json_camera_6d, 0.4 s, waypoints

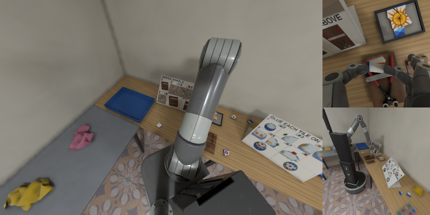R 312 77 952, 18 39 90, 72 58 -40, 37, tips 0 -32 159, 30 95 177, 0 28 160, -30 97 176. Base. Head -25 53. Camera 922, 0 -61 -79
{"arm": {"position": [0.312, 0.077, 0.952], "rotation": [0.674, -0.717, 0.178, 0.716, 0.575, -0.395], "gripper": 0.037, "thumb": [0.000, -0.032, 0.159], "index": [0.030, 0.095, 0.177], "middle": [0.000, 0.028, 0.160], "ring": [-0.030, 0.097, 0.176]}, "base": [0.000, 0.000, 0.000], "head": [-0.436, 0.917]}

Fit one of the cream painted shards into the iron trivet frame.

{"arm": {"position": [0.436, 0.052, 1.014], "rotation": [0.494, -0.736, 0.462, 0.868, 0.388, -0.310], "gripper": 0.022, "thumb": [0.000, -0.021, 0.154], "index": [0.030, 0.094, 0.177], "middle": [0.000, 0.011, 0.153], "ring": [-0.030, 0.097, 0.176]}, "base": [0.000, 0.000, 0.000], "head": [-0.434, 0.917]}
